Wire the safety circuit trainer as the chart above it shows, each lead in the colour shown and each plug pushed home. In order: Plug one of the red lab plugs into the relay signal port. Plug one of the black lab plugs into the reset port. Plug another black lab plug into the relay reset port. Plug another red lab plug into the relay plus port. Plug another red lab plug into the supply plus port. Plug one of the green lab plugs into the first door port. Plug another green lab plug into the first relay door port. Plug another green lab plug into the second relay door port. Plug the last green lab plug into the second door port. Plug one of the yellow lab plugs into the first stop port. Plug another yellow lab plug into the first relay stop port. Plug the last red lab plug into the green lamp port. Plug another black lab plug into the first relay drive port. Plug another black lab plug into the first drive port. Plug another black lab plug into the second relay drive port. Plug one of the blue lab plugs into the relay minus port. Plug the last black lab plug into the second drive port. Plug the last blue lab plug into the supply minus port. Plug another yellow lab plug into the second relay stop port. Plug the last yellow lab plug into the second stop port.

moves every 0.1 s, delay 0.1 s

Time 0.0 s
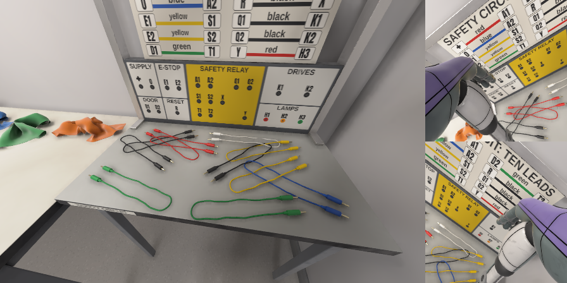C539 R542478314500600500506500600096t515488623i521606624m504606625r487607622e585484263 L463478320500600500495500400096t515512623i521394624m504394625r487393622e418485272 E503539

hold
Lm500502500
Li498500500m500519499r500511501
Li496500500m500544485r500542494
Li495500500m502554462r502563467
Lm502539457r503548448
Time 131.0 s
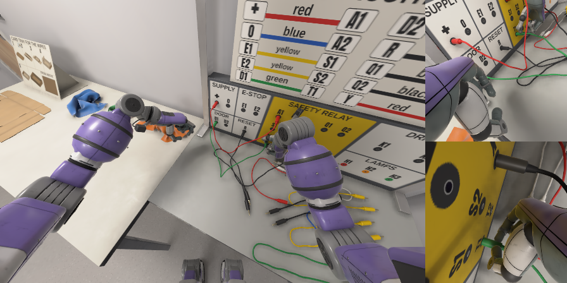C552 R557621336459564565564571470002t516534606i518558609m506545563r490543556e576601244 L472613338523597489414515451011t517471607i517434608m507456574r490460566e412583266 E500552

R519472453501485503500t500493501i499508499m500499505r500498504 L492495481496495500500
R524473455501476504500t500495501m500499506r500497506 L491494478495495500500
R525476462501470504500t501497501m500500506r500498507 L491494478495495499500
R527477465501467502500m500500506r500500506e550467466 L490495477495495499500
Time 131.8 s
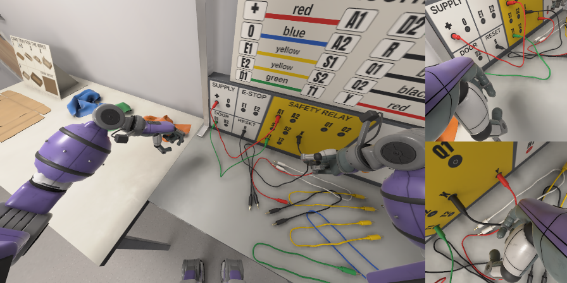C552 R576600302425562521566572522012t517528607i517566608m506543573r490540566e607582217 L465608319527594480422509438011t517471607i517434608m507456574r490460566e399581250 E500552

R530481473506469491500e518472477 L489494476496495499500
R528482475509469489500e513476477 L490494476496495499500
R527483477511469489500 L490494477495496499500
R525486479513471489500 L491495479495496499500
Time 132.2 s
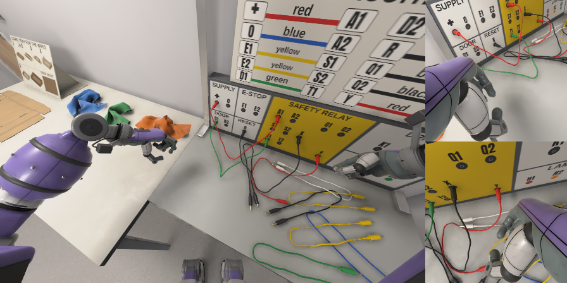C552 R589593290431572495557559558012t517528607i517566608m506543574r490540566e612573208 L460606309530593477427506432011t517471607i517434608m507456574r490460566e392577240 E500552

R523488481516472490500 L492495481496496499500
R522490482518472491500 L492496482496496499500
R520492484520473492500 L493496484496496499500
R517494485522474494500 L494497486497497499500
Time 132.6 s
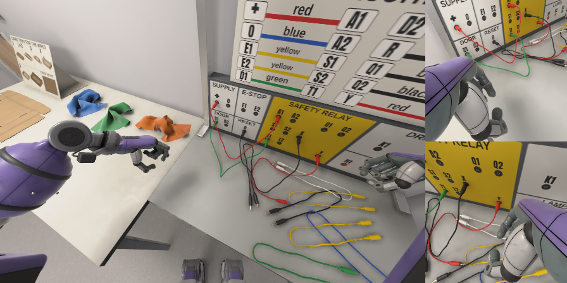C552 R598588283444582488537537585012t517528607i517566608m506543574r490540566e609575202 L457604301532591474431503427011t517471607i517434608m507456574r490460566e388574234 E500552

R516497486522476496500 L494497487497497498500
R514504487518481497500 L494497488497497498500
R511510490513487499500 L496498490497497499500
R507508495508492500500 L498499494
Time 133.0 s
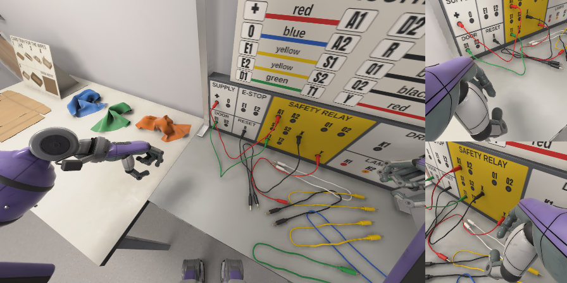C552 R606588276453588498504504600012t517528607i517566608m506543574r490540566e600582196 L454602295536589471436502423011t517471607i517434608m507456574r490460566e385569227 E500552

hold
R500500500
hold
hold
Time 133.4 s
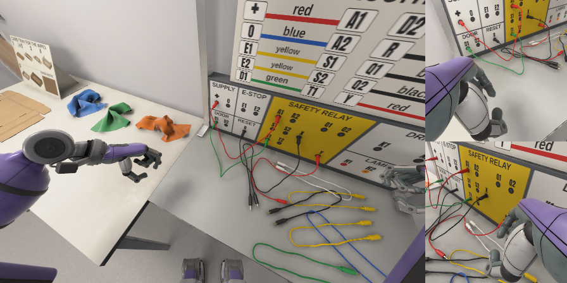C552 R608590276453588501499499600012t517528607i517566608m506543574r490540566e599583196 L454602294537588471436501423011t517471607i517434608m507456574r490460566e384568226 E500552

B500501495
B500502485
B500503474
B500504464
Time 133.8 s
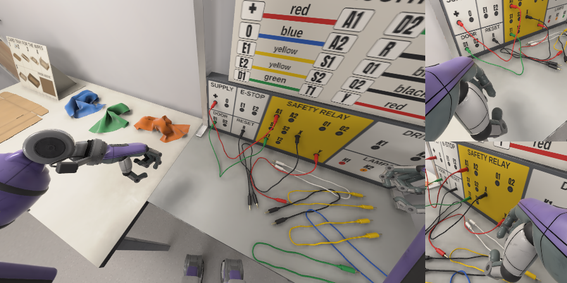C552 R607590275453588500499499600012t517528607i517566608m506543574r490540566e599583196 L454602294537588470436501423011t517471607i517434608m507456574r490460566e384569226 E500552

B500506454
B500507446
B500508439
B501508433
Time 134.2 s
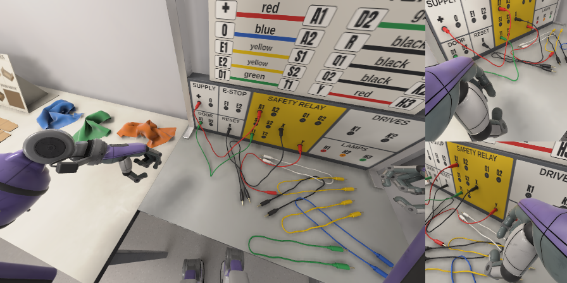C552 R608589276453588500499499600012t517528607i517566608m506543574r490540566e598583194 L454602294537588470436501423011t517471607i517434608m507456574r490460566e384569229 E500552

B501509426
B501510423
B500510421
B500510419
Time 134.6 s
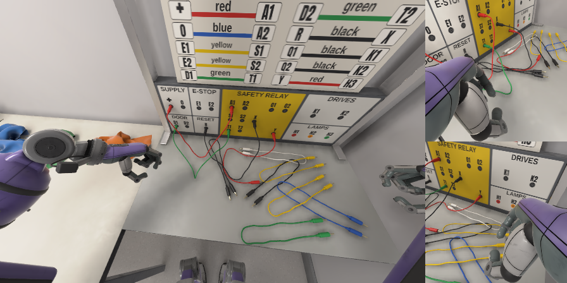C552 R607590276453588500500499600012t517528607i517566608m506543574r490540566e598583193 L454602294536588470436500423011t517471607i517434608m507456574r490460566e384569230 E500552

B501510420
B501510422
B501509425
B500508431
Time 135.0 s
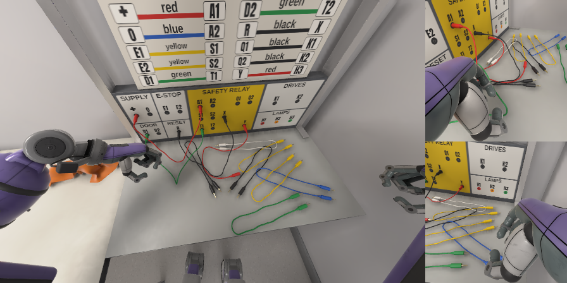C552 R608589275453588500500499600012t517528607i517566608m506543574r490540566e598583193 L454602294536588470436500423011t517471607i517434608m507456574r490460566e384569229 E500552

B500508437
B500507444
B501506453
B500505464
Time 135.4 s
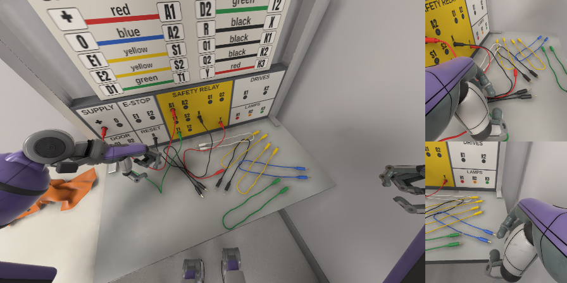C552 R607589276453588501500499600012t517528607i517566608m506543574r490540566e599583196 L454602294536588470436500423011t517471607i517434608m507456574r490460566e384569226 E500552

B500503473
B500502483
hold
hold
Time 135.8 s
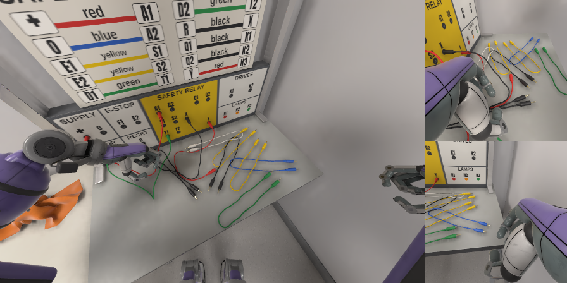C552 R607590276453588500499499600012t517528607i517566608m506543574r490540566e599583196 L454602294536588470436501423011t517471607i517434608m507456574r490460566e384569226 E500552

hold
hold
R500500501 L501500500499499500500
R496501507500498499500 L508502501495496500500
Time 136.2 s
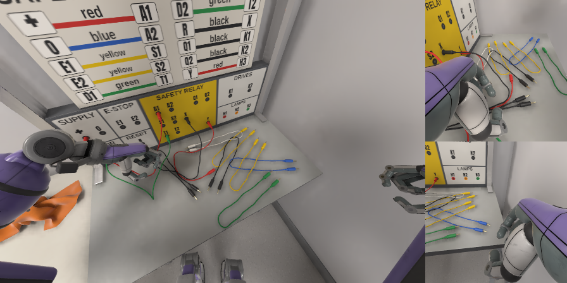C552 R607590276453588500499499600012t517528607i517566608m506543574r490540566e599583196 L454602294537588470436500423011t517471607i517434608m507456574r490460566e384569226 E500552

R492502515501496498500 L517503502490491500500
R489503523502494497500 L526505503484485500500
R486503529502493497500 L533506503481480499500
R484503533502492497500 L538507503482478498500
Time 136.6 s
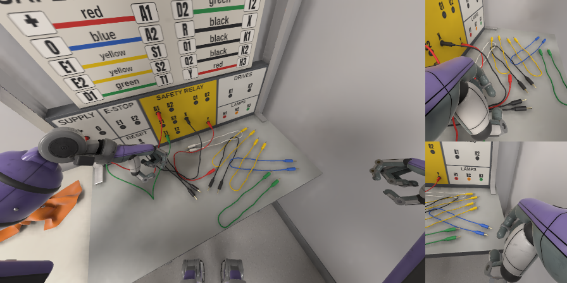C552 R604590283456590499492498600012t517528607i517566608m506543574r490540566e603582202 L463604294542582461450486415011t517471607i517434608m507456574r490460566e388574233 E500552

R481504538503492496500 L544508503484476497500
R479505542503492496500 L548509504487476496500
R478505545503491497500 L552510504490476496500e541539506
R477506547503491497500 L556511504494476496500
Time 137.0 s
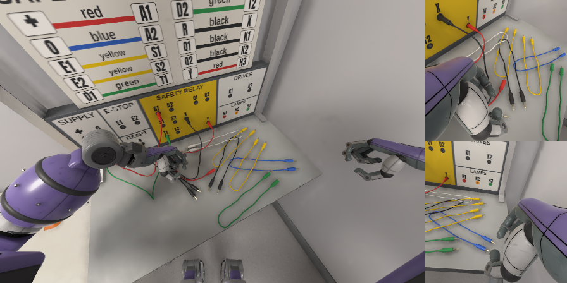C552 R596593300461592496480496598012t517528607i517566608m506543574r490540566e609580215 L483607296560571462480467408011t517471607i517434608m507456574r490460566e402588239 E500552

R476506550504492496500 L558511504497476497500
R475506551505492497500e502497546 L558512504500476499500
R474505551505491497500e496500550 L559512504502477500500
R474506551504491497500e490501551 L560513504504477503500
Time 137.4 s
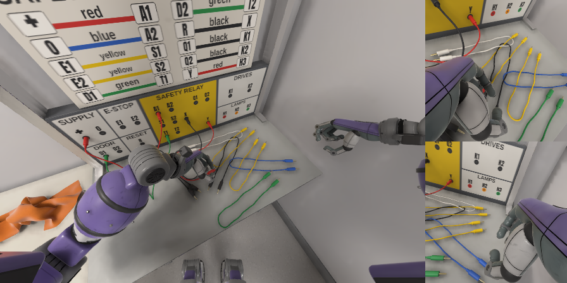C552 R587595318466594495468493594012t517528607i517566608m506543574r490540566e611577229 L505611299571567479508463407011t517471607i517434608m507456574r490460566e421600238 E500552

R475506551504491497500e484502551 L559514503506477506500e566514499
R476505548505492497500 L555514503509478510500e562506502
R476505546505491497500 L553515503510478513500e567501502
R478504542505491497500 L550515502509479516500e565493514
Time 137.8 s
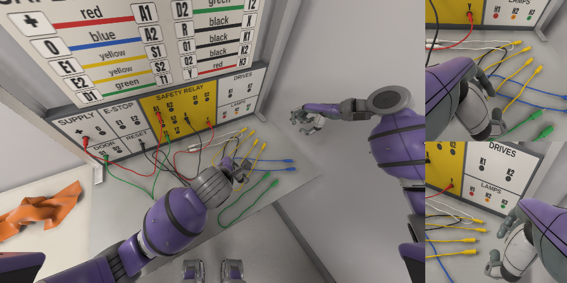C552 R575598342471596496454490588012t517528607i517566608m506543574r490540566e603577256 L533618302565575513544476414011t517471607i517434608m507456574r490460566e457607238 E500552

R480504537505491498500 L546518502508481518500e558485527
R484503530505493498500 L535520503507486515500e545482529
R489502521503495498500 L523520502504491510500e529485522
R493501511502498499500 L511514500502496505500e515491512
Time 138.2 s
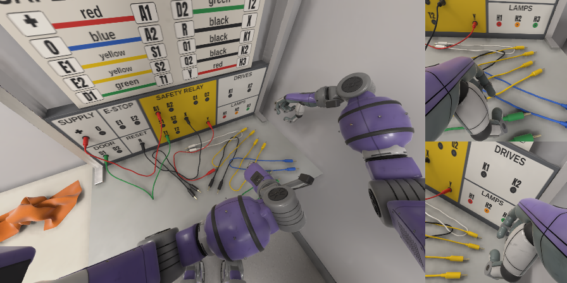C552 R568599355474597498444487582012t517528607i517566608m506543574r490540566e596575267 L548625303543584534566496425011t517471607i517434608m507456574r490460566e474602246 E500552

Le505497504
L500501500499500500500
R500500500
hold
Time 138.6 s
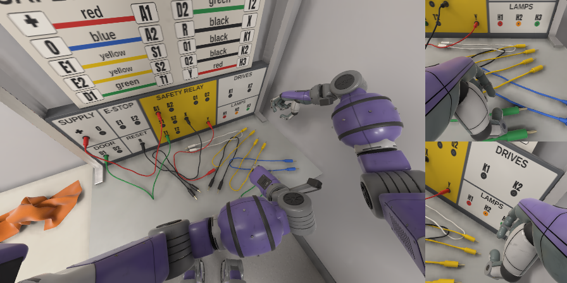C552 R567600358475597499442486580012t517528607i517566608m506543574r490540566e594575270 L551628304538585537569500428011t517471607i517434608m507456574r490460566e478600249 E500552

hold
hold
L503503502496504498500e494499509
L505507505493509497500e490497518
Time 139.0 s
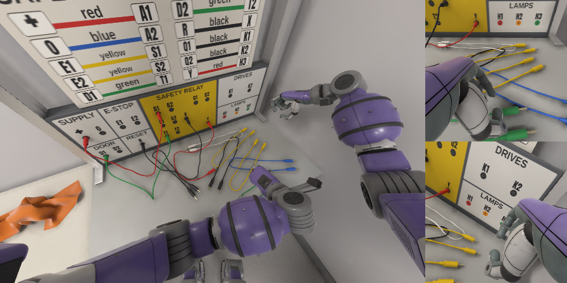C552 R567600358475597499442486581012t517528607i517566608m506543574r490540566e594575270 L551629304539585536569499427011t517471607i517434608m507456574r490460566e478600249 E500552

L506513507492509498500e491495520
L507517507494507498500e494493518
L505518505496504499500e496494515
L502516503e497495512
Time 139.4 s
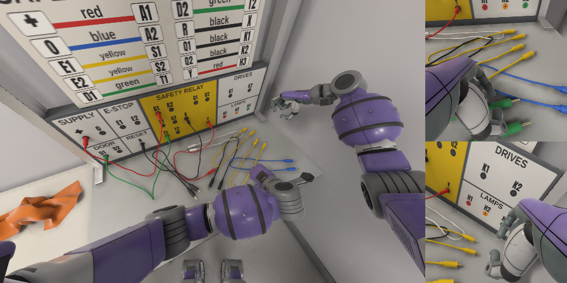C552 R567600358475597499442486581012t517528607i517566608m506543574r490540566e594575270 L554635306545586523560490421011t517471607i517434608m507456574r490460566e475598257 E500552

Le498497507
L500505500
Lt499500500
hold
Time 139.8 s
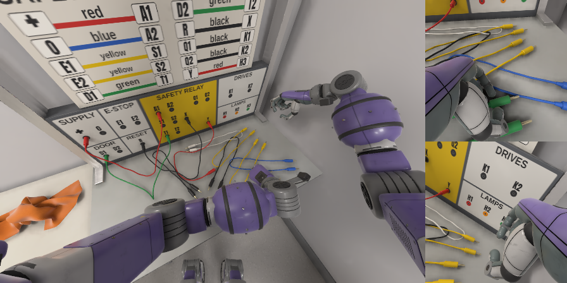C552 R567600358475597499442486581012t517528607i517566608m506543574r490540566e595575270 L554637307546586521559488420012t518472606i517434608m507456574r490460566e474596261 E500552

L500504500i500501499
Lt499498500i500503499
Lt499495500i500505500
Le500498504
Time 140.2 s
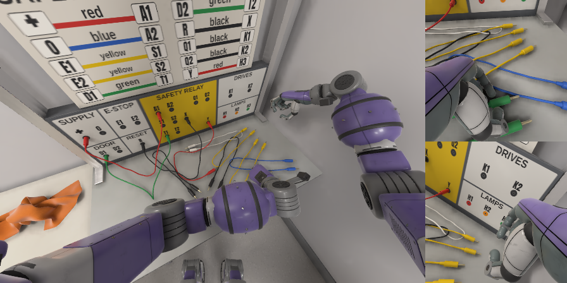C552 R567600358475597499442486581012t517528607i517566608m506543574r490540566e595575270 L554637307546586521559488420009t518470606i518437608m507456574r490460566e474596261 E500552

Li501505500
Li501505500
Lt499498500i501505500
Lt499497500i501505500
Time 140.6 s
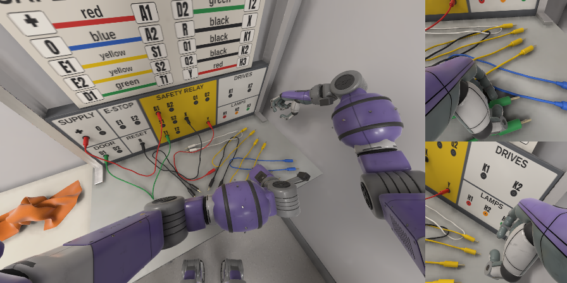C552 R567600358475597499442486581012t517528607i517566608m506543574r490540566e594575270 L554637307546586521559488420003t519467606i519443608m507456574r490460566e474596262 E500552

Li500505500
Lt499498499i500503498
Lt500490494i502510493m500500498r500500498
Lt501482489i504516488m500500497r500500497
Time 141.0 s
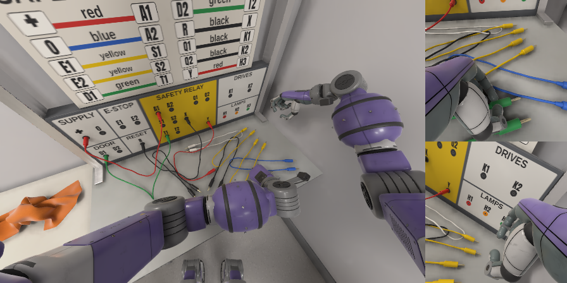C552 R567600358475597499442486581012t517528607i517566608m506543574r490540566e595575270 L554637307545587521559488420002t519467607i519444608m507456574r490460566e474595262 E500552

Lt501480488i504518486m500500497r500500497
Lt501479487i503520485m500500497r500500497
L500503499m500500497r500500497
Lm500500497r500500497e499498504
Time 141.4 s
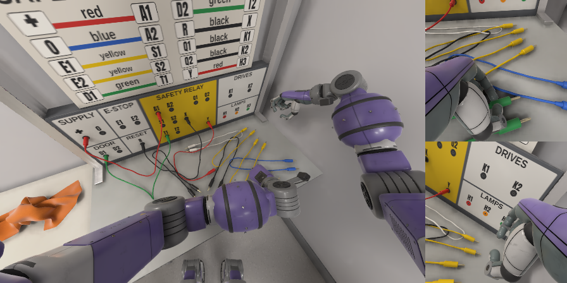C552 R567599358475597499442486581012t517528607i517566608m506543574r490540566e594575270 L554637307545587521559488420001t519466606i519444608m507456570r490460562e474596262 E500552

Li504520486m500500497r500500497
L500504500e499496506
Lm500500497r500499498e500497505
hold
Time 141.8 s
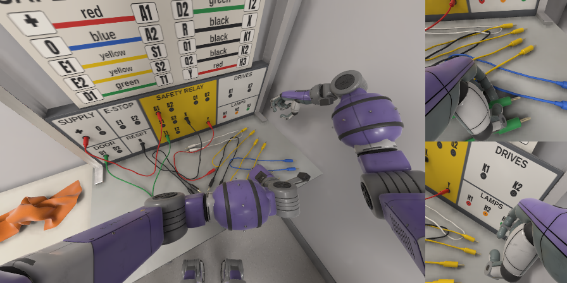C552 R567599358475597499442486581012t517528607i517566608m506543574r490540566e595575270 L554637307545586521559488420001t519466606i519444609m507456566r490460558e474594264 E500552

Lm500500497r500499498
hold
L500502500
L498490500i505520485m500499499r500498499e497494509
L496474501500500500500e494489518
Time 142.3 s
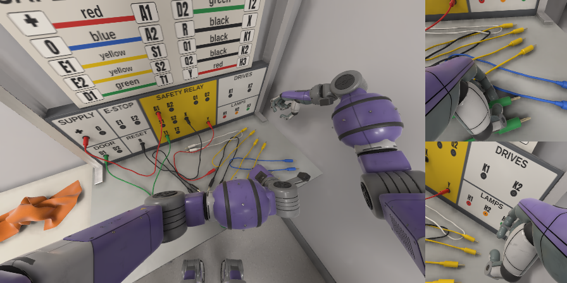C552 R567600358475597499442486581012t517528607i517566608m506543574r490540566e594575270 L554637307545587521559488420001t519466607i519444609m507456563r490458556e473593266 E500552

L490459503498498497500e488484526
L484451504496495493500e482479532
L478450506493491487500e476482527
L476456506489487482500e474495512
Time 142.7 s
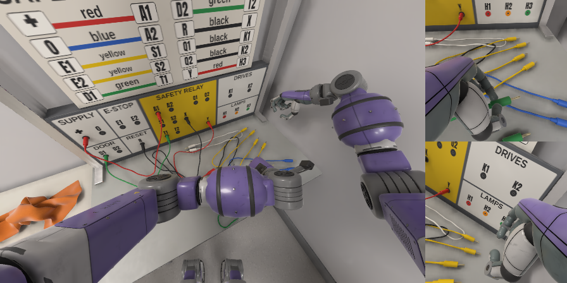C552 R567599358475597499442486581012t517528607i517566608m506543574r490540566e594575270 L549619308551584520562481424001t519466607i518444609m507455562r490457555e465586277 E500552

L474462506488483479500e475505499
L474468505489481478500e478511491
L473471507490480478500e479513487
L470475507491479478500e480514485
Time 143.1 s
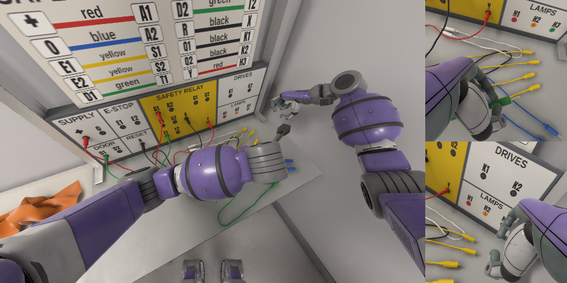C552 R567600358475597499442486581012t517528607i517566608m506543574r490540566e594575270 L539603310570568523567449446001t519466607i518444609m507455562r490457555e455590275 E500552

L467478508492478479500e480514483
L464481509493477480500e481514481
L460486510494477481500e479514478
L456493511495476482500e477514475
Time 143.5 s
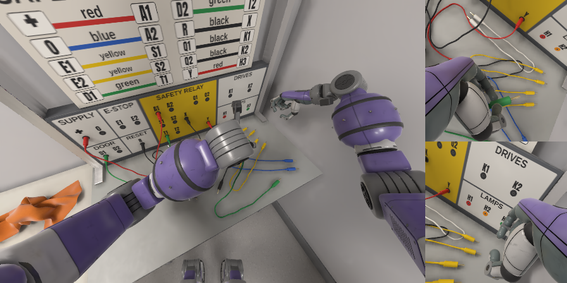C552 R567600358475597499442486581012t517528607i517566608m506543574r490540566e594575270 L527594314577551538562427471001t519466607i518444609m507455562r490457555e449594269 E500552

L454501513496476484500e480516468
L451509515497477487500e487518460
L449519517497478490500e493518456
L449527519497480494500e493513461
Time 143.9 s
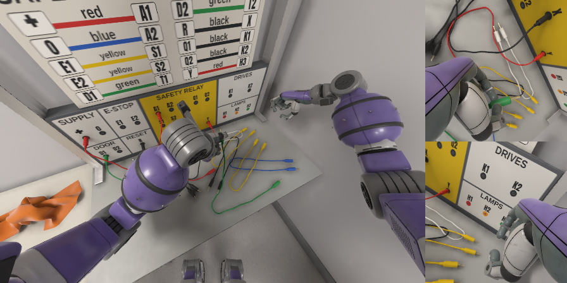C552 R567600358475597499442486581012t517528607i517566608m506543574r490540566e594575270 L503594321569535564546411499001t519466607i518444609m507455562r490457555e440603251 E500552

L451535520496483498500e498510468
L453541522495485501500e497506477
L458543524495489502500e495502488
L461542527496494503500e494499497
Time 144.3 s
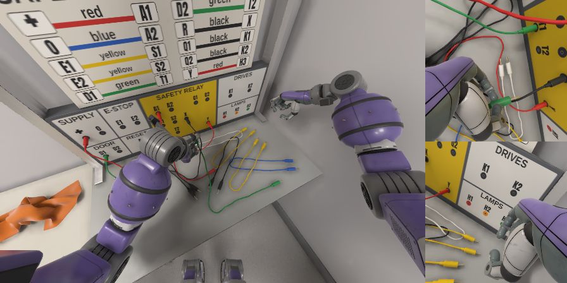C552 R567600358475597499442486581012t517528607i517566608m506543574r490540566e594575270 L482610331553537576541410515001t519466607i518444609m507455562r490457555e438605241 E500552

L468536527497497502500
L477524524e500498507
L488512516e503499506
L496505506
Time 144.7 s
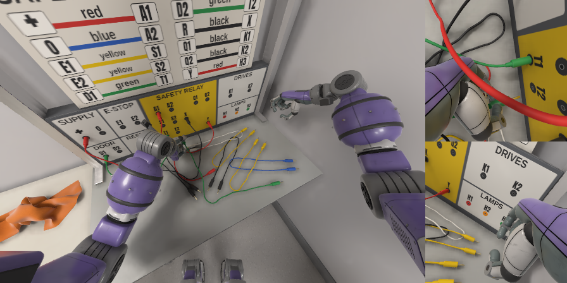C552 R567600358475597499442486581012t517528607i517566608m506543574r490540566e594575270 L469623341549541577542412520001t519466607i518444609m507455562r490457555e437605242 E500552

L500501501t502480488i505520486
Lt501484491i504516490
Lt500488494i502512493m500500499r500500499
Lt500489494
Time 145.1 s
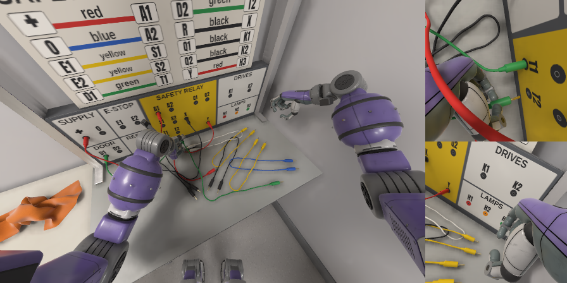C552 R567600358475597499442486581012t517528607i517566608m506543574r490540566e594575270 L469623342549541577542412520001t519466607i519444609m507455562r490457555e437605243 E500552

L500500501
L499500502499501500500m500500501r500500501
L498499503498502499500t503486492i496512492
L497500504498502499500t503484491i496513491
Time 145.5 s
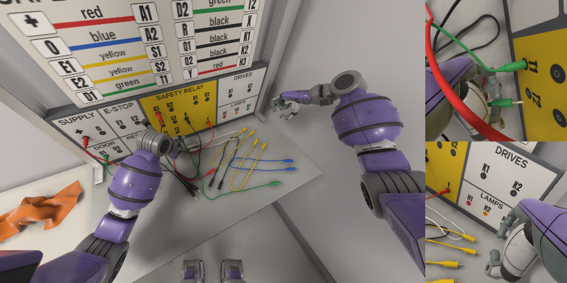C552 R567600358475597499442486581012t517528607i517566608m506543574r490540566e594575270 L469623343549541577542412521001t516466607i525445609m507455562r490457555e437604244 E500552

L497500504498502499500t504482490i499516489
L497500504499502500500t503483490i503517488
L497499504499502500500t503486493i503514491
L497500504t503484491i504516489
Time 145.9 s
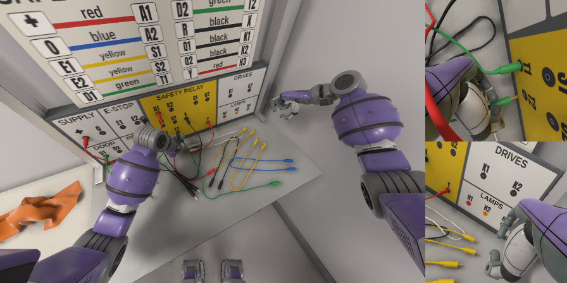C552 R567600358475597499442486581012t517528607i517566608m506543574r490540566e594575270 L468623344551543575542412522001t516466607i518444610m507455563r490457556e436604245 E500552

L498500505t503482490i504518488
L499500505t503480488i504519486
L499500505t504478486i505521484
L498499505i505522483
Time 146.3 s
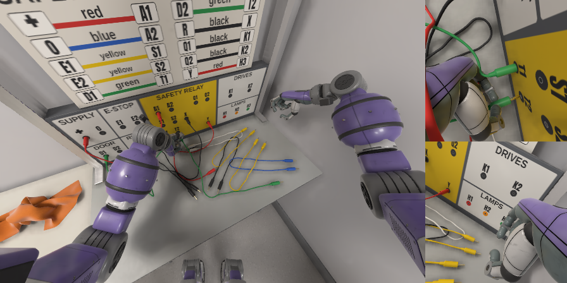C552 R567600358475597499442486581012t517528607i517566608m506543574r490540566e594575270 L467623345552543574542412522001t516466607i519444610m507455563r490457556e436603247 E500552

L499499505t504478486
hold
L500500500500500500500
L500500500
